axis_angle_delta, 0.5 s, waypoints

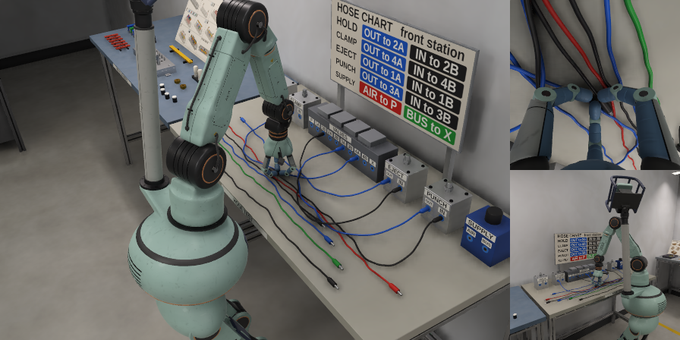R 305 151 5, -1 7 -100, -58 81 6, 10, tips 0 -13 133, 11 7 133, -11 7 133. Base. Camera -401 -1117 1004, 37 74 -56, 88 -48 -7

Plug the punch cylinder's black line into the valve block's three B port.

position: 0.0 0.0 -0.3; gripper: 1.0; thumb: 0.0 0.0 0.0; index: 0.0 0.0 0.0; middle: 0.0 0.0 0.0
base: 0.0 0.0 0.0
